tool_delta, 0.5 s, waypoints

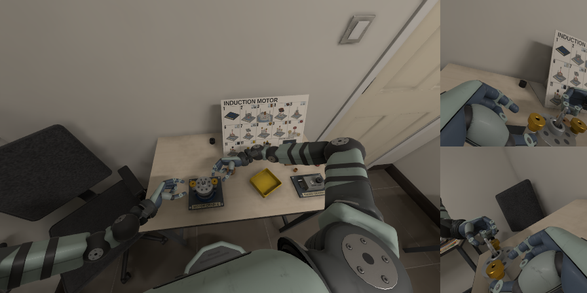R -5 542 285, -49 21 -85, -87 1 50, 22, tips 13 15 105, 12 64 105, 5 37 62, -8 34 56. L -143 533 232, 88 37 29, 31 0 -95, 22, tips 13 -15 104, 13 -64 105, 5 -37 62, -8 -34 56. Base. Head -16 51. Camera 647, 0 78 63, 100 0 0

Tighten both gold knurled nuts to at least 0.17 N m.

R500500499500500500499t500500500i500500500m500500500r500500500 L496502517520517494499t500500500i500500500m500500501r500499500 B500500500
